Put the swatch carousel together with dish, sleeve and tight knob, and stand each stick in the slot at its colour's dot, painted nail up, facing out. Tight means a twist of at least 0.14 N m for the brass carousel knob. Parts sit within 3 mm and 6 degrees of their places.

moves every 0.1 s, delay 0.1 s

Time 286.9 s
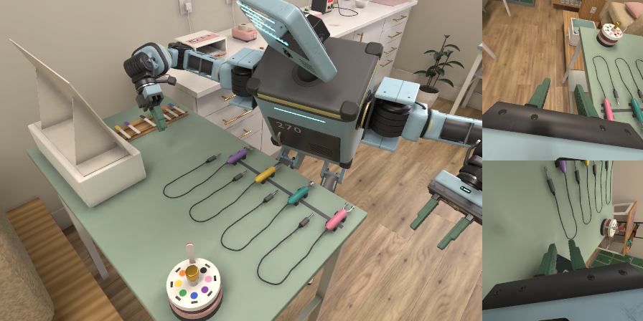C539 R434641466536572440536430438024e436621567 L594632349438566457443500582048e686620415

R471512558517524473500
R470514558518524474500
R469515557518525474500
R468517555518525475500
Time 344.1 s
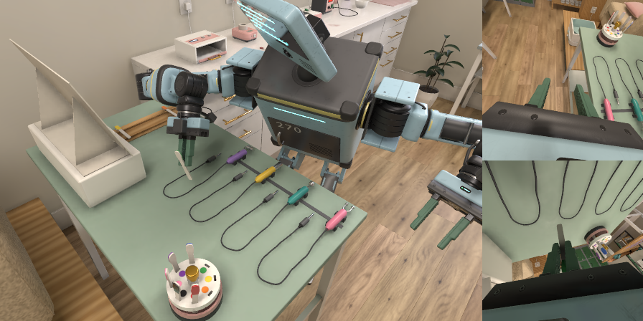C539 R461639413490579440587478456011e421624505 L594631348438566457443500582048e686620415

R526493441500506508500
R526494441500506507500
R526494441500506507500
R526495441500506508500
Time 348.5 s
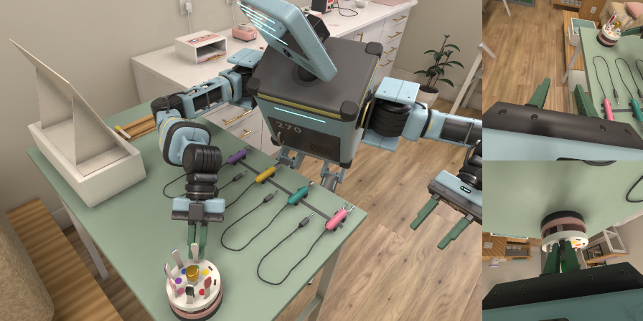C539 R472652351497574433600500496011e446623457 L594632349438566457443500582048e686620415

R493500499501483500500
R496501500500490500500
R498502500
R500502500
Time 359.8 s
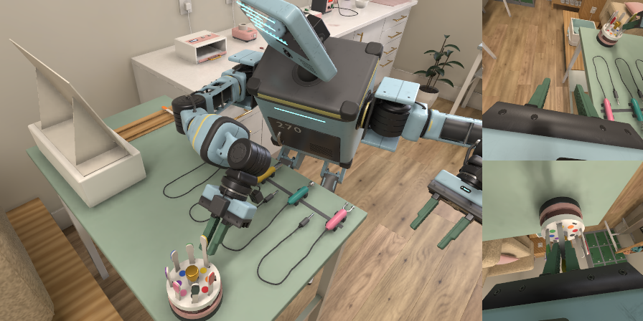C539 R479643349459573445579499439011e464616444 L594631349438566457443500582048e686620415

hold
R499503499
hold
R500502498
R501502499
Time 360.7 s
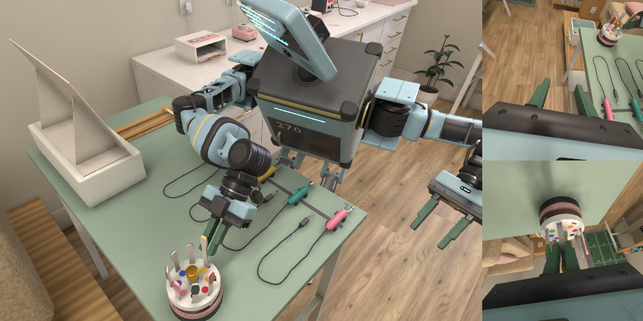C539 R479643349458573445579499439011e464616444 L594632349438566457443500582048e686620415

hold
R498502501
R498502500
R498502499
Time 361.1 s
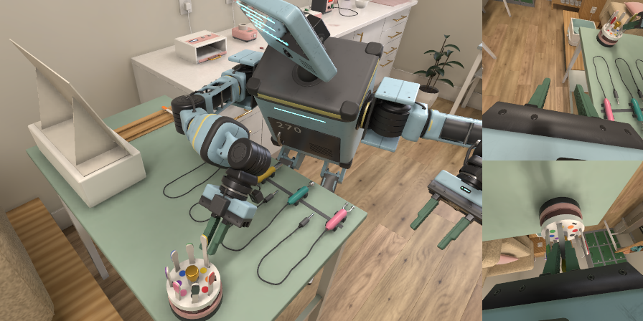C539 R479643349459573445579499439011e464616444 L594632349438566457443500582048e686620415

R500502498
hold
hold
hold
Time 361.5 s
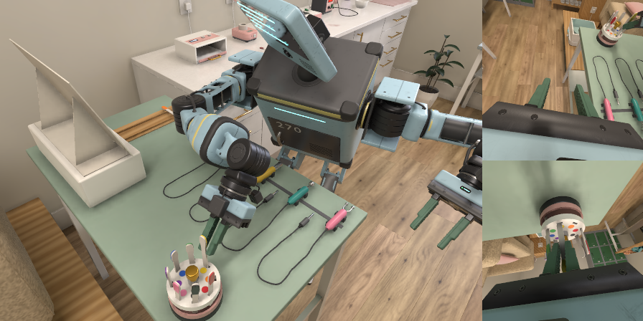C539 R479643349459573445579499439011e464616444 L594631349438566457443500582048e686620415

R500503498
hold
R501503499
R502503499
hold
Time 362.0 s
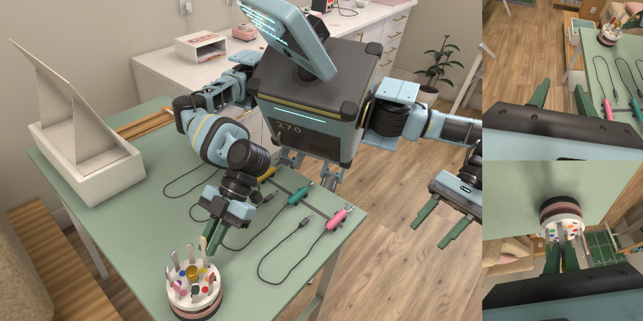C539 R479643349458573445579499439011e464616444 L594631349438566457443500582048e686620415

R503503500
R502503501
R502503502
R500503503
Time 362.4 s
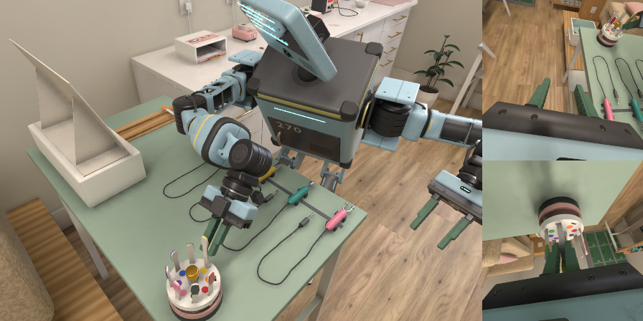C539 R480643349458572445579499439011e465616444 L594632349438566457443500582048e686620415

hold
R499502502
R499500501
R498499501
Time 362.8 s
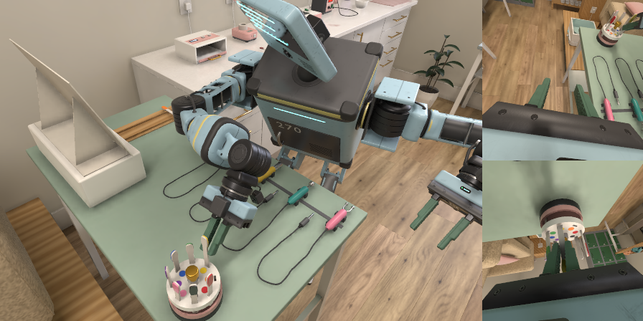C539 R479644350459573446579499439011e464616444 L594632348438566457443500582048e686620415

R498500500
R498500499
R499500498
R499500497
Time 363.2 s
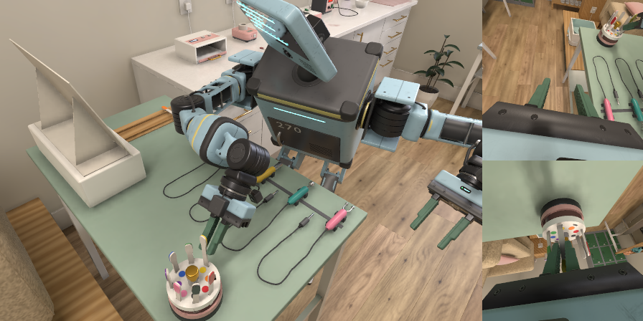C539 R479643350459573446579499439011e463616444 L594631349438566457443500582048e686620415

hold
R500500498
R500500498
R500500498
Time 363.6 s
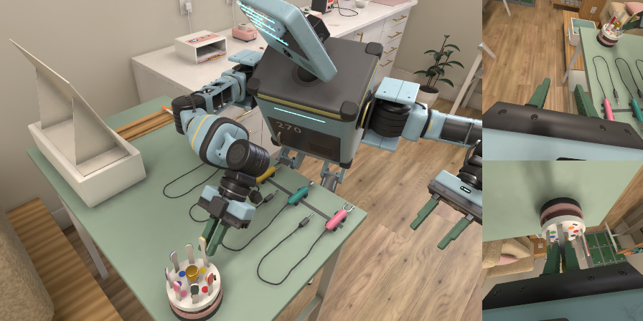C539 R479643349459574446579499439011e464616444 L594632349438566457443500582048e686620415

hold
hold
R499501500
hold
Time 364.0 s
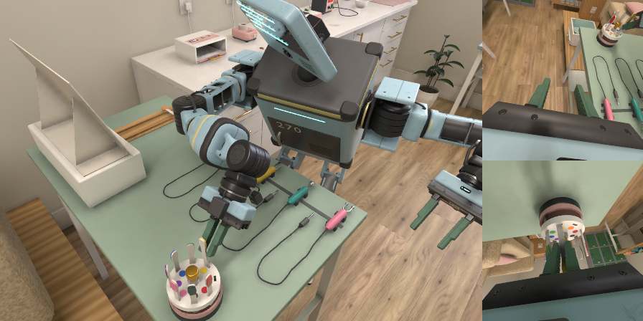C539 R479643349459573446579499439011e464616444 L594632349438566457443500582048e686620415

hold
hold
R500508500
R500514500
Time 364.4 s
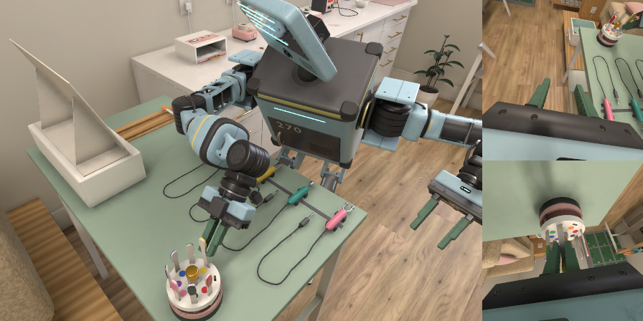C539 R479644349459573446579499439011e464616444 L594631349438566457443500582048e686620415

R499517500
R499515500
R499514500
R499512500501499500500
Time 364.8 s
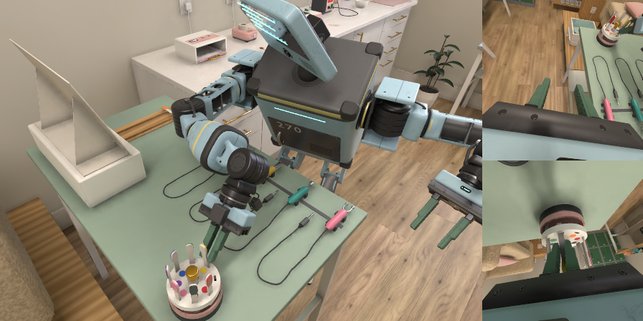C539 R479649349459573445579499439011e463619444 L594631349438566457443500582048e686620415

R496508501501493499500
R494505503501486499500
R492503503501483500500
R492502503501482500500
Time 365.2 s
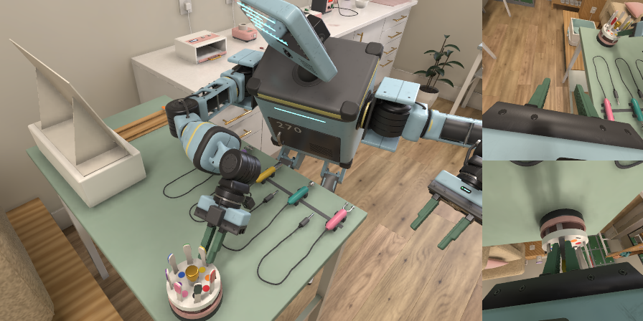C539 R477652350467573440587499451011e458621447 L594632349438566457443500582048e686620415

R492501502501482500500
R491501502500481500500
R491501501500482500500
R492501501501482500500
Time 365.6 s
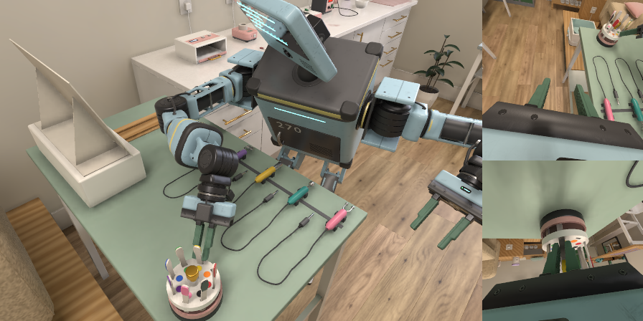C539 R474652351484573433597499476011e449622453 L594632349438566457443500582048e686620415

R492502500501482500500
R492502500501482500500
R491502499501482500500
R492502499501483500500
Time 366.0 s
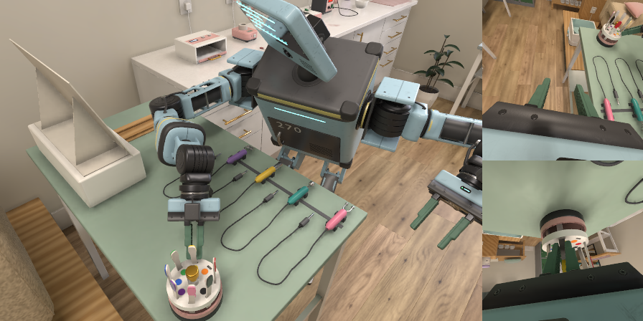C539 R471652351503573432600499502011e444624458 L594631349438566457443500582048e686620415

R495503499500489500500
R498504500
R499504500
hold
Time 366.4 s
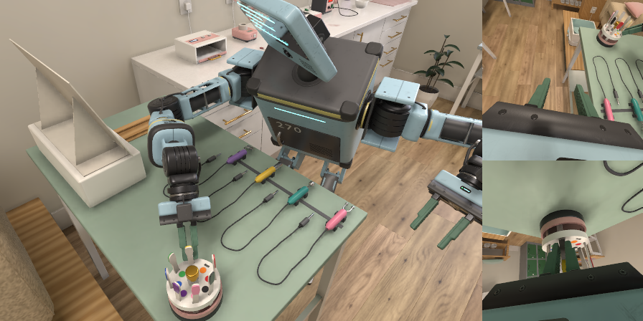C539 R469652351512572432599499516011e443626460 L594631349438566457443500582048e686620415

hold
R499502499501500501515
R499502499501500501511
hold
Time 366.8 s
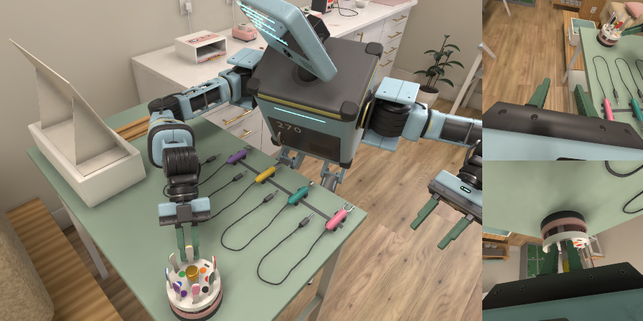C539 R469653351511573433599499516025e443626460 L594632349438566457443500582048e686620415

hold
hold
hold
R499494510
R497488521500500500505
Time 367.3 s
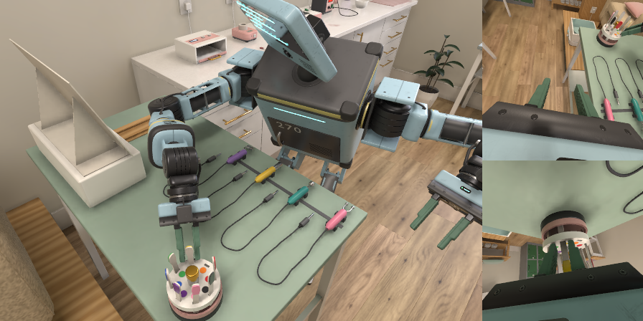C539 R469653351511573433599499516022e443626460 L594632348438566457443500582048e686620415

R494482532500499499500
R492481540501498498497
R489483550501496496500
R487486558502494493500
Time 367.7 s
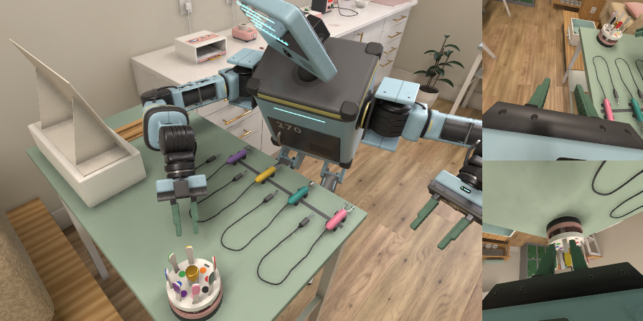C539 R467645366514573433598497517027e435623469 L594632348438566457443500582048e686620415

R485490562502494493500
R485491562502495494500
R485493562502497494500
R485493562503500492500
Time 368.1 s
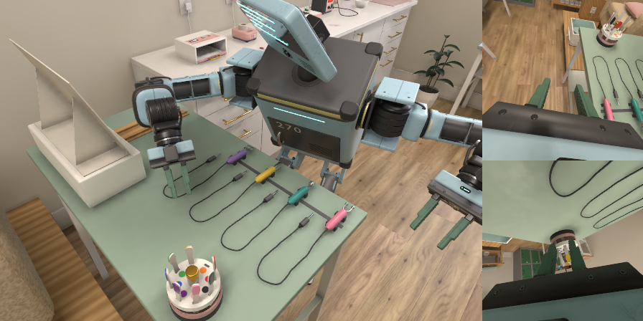C539 R460641392525573436596489524024e424625492 L593632349438566457443500582048e686620415

R484494563506507487500
R484496562509513481500
R485497562511518478500
R485499562512521476500
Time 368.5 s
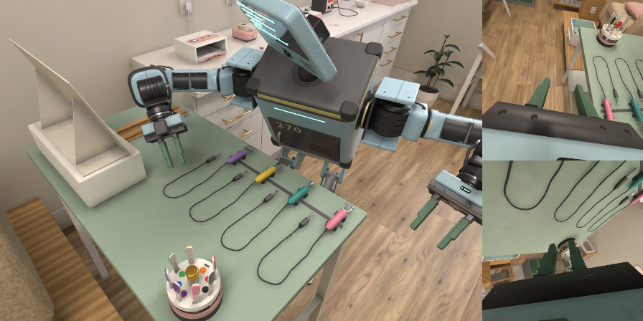C539 R453638419532572438594466509024e420625519 L594632349438566457443500582048e686620415

R484500563513522475500
R484501563514523475500
R484502562515523476500
R484503562515522476500
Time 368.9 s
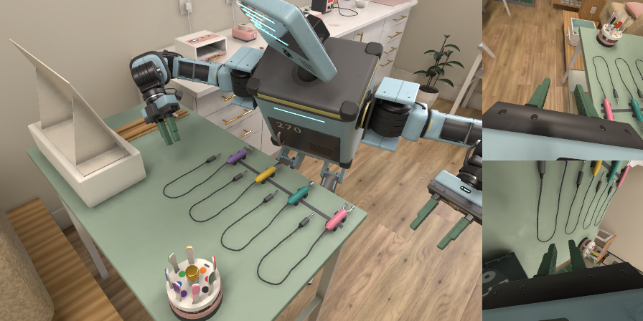C539 R447638445537571440573438472024e426622548 L593632349438566457443500582048e686620415

R484505562515522477500e535491554
R484506563515523477500e539490549
R484507562516522477500e539490543
R484509562516522477500e538489535
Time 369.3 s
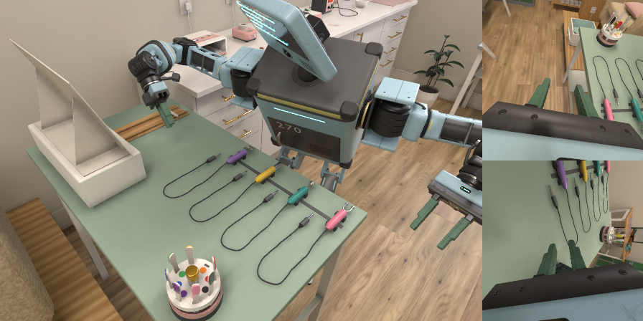C539 R440641472542570442535429439024e440617572 L594632349438566457443500582048e686620415

R484510561516522478500
R484511561517522478500
R484512561517522478500
R483514561517522478500
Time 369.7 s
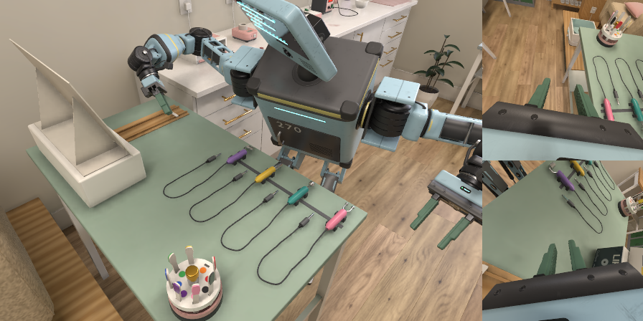C539 R433645498546569444489442419024e456612585 L594632349438566457443500582048e686620416

R483516561518522479500
R484517560518521479500
R485516557517520480500
R486516552516518482500
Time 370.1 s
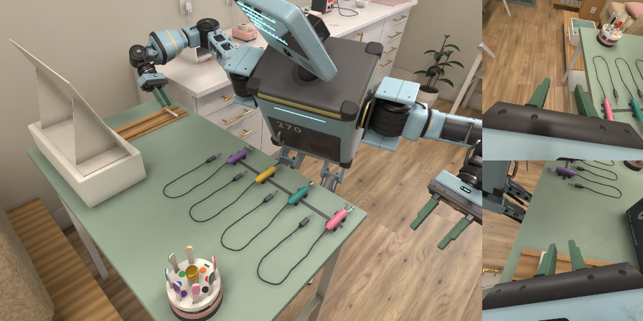C539 R427651524550567445449472419024e465605589 L594632349438566457443500582048e686620416

R491516537514515486500
R495516520511512490500
R497512508507508494500
R498508503504504496500
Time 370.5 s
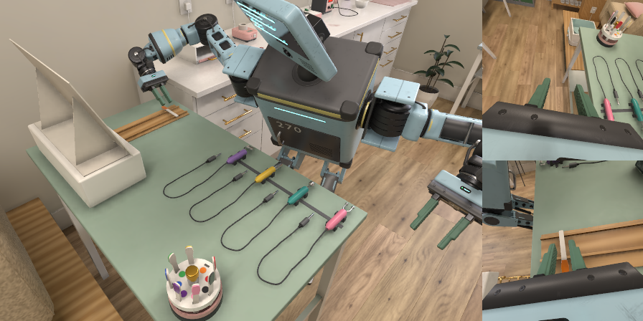C539 R423658537551567447430497429024e465601588 L594632349438566457443500582048e686620416

hold
R500501500
hold
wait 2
R503509498500501500500e503505503
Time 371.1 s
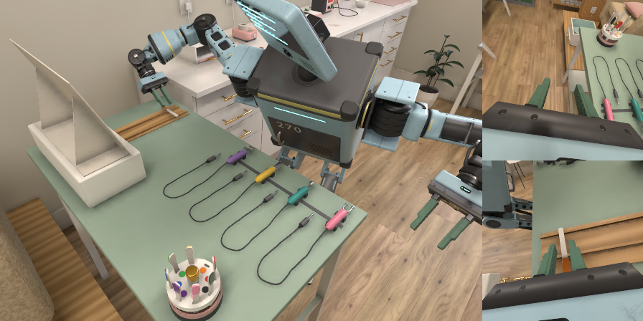C539 R423659538552567447428500430024e464601588 L594632349438566457443500582048e686620415

R506516496
R506517496
R503513498
R500507500500500501500
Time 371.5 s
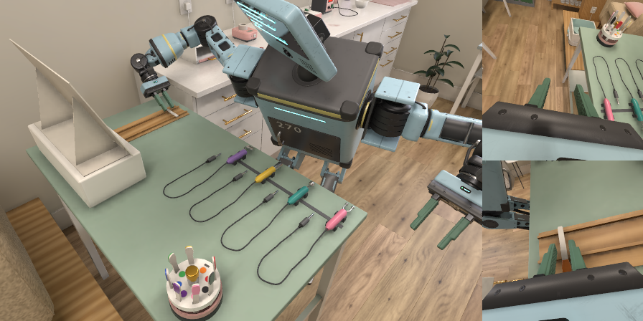C539 R425664537551567447428500431024e465602588 L594632349438566457443500582048e686620415

R500502500
hold
R500500500500500500476
hold
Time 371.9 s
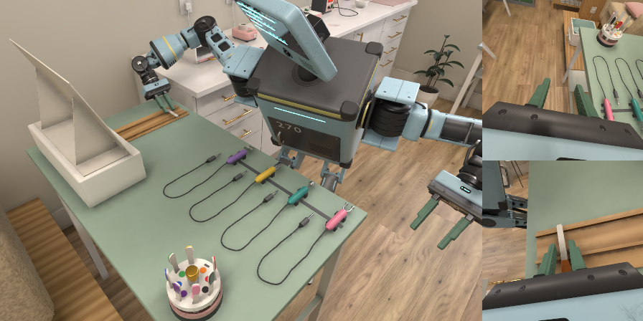C539 R425666536551567447428500431024e465603588 L594632349438566457443500582048e686620415

hold
hold
hold
hold
R500489500
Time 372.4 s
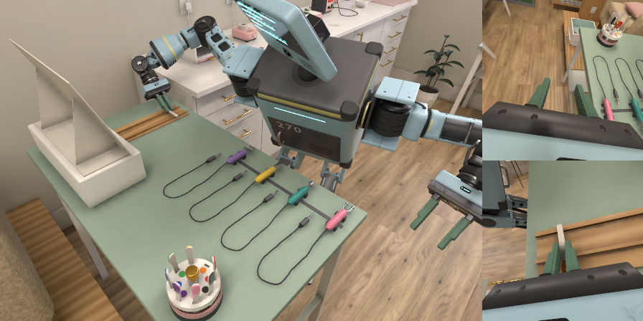C539 R425666537551567446428500431011e465603588 L594632349438566457443500582048e686620415

R501479496499499501500
R504478482495495507500
R507482465491490514500
R509486450488486520500
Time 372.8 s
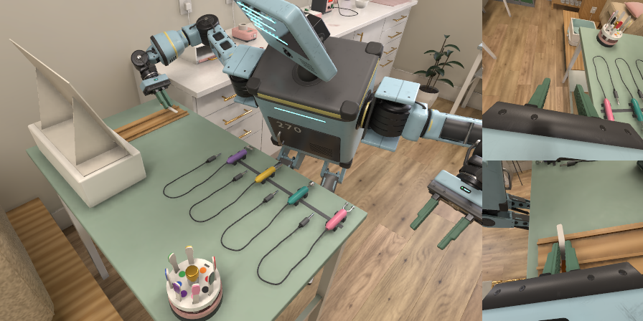C539 R426659531549569446432491427011e466601589 L594632349438566457443500582048e686620415

R511488442486483523500
R512489439486481525500
R513490439486481526500
R514490438487480526500
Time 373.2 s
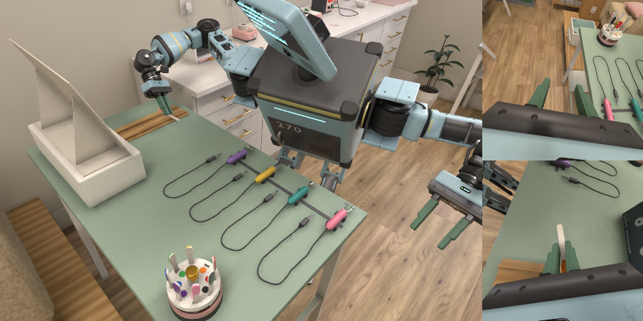C539 R431654507538574444462458418011e465605589 L594632349438566457443500582048e686620415

R514490439488480526500
R515490438489479526500
R515490439490479526500
R516491439491479527500
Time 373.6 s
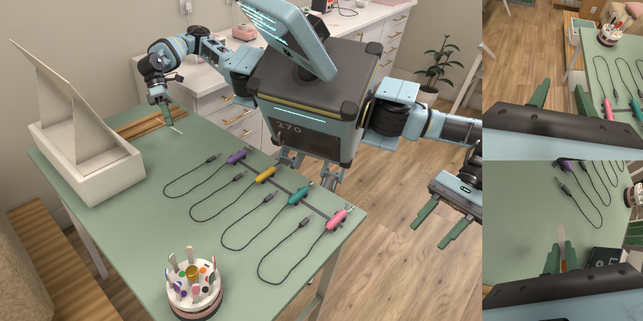C539 R437649480527577442507439421011e454610584 L594632349438566457443500582048e686620415

R517491440492479528500
R517491439493478528500
R517491439494478527500
R518491439496478527500
